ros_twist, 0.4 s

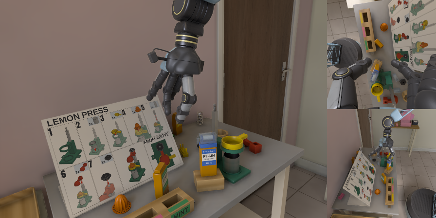R 635 230 266, -4 25 -97, 99 17 0, 53, tips 0 -39 176, 30 125 157, 0 37 178, -30 119 162. Base. Camera 80 383 456, 93 -21 -30, -24 -97 -8

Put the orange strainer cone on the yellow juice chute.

twist: {linear: {x: -0.011, y: 0.155, z: -0.086}, angular: {x: -0.05, y: -0.04, z: 1.42}}
gripper: {position: 0.053}
thumb: {thumb_x: 0.000, thumb_y: 0.000, thumb_z: 0.000}
index: {index_x: 0.000, index_y: 0.000, index_z: 0.000}
middle: {middle_x: 0.000, middle_y: 0.000, middle_z: 0.000}
ring: {ring_x: 0.000, ring_y: 0.001, ring_z: 0.001}
cmd_vel: {linear: {x: 0.000, y: 0.000}, angular: {z: 0.000}}
